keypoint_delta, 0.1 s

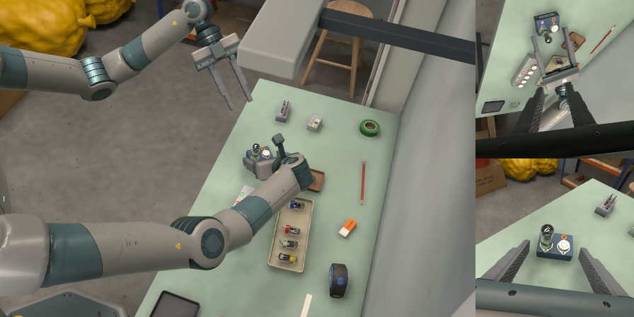R 117 1068 923, -24 63 74, 95 1 30, 94. L 41 865 944, 46 67 -59, 88 -28 37, 40. Camera 1942, 3 76 65, 100 -4 0

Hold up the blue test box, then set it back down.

R508460475500499499500499500 L500500500
